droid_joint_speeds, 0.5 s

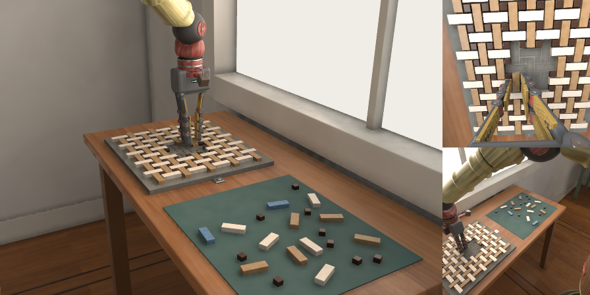R joints -7 56 19 55 0 50 -63, 786 97 39, 0 0 -100, -94 33 0, 20. Torso joints 249. Camera -22 -734 469, 69 62 -38, 67 -74 0

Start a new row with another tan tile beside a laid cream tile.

[-0.02, -0.09, 0.05, 0.10, 0.00, -0.06, 0.02, 0.84, 0.000]
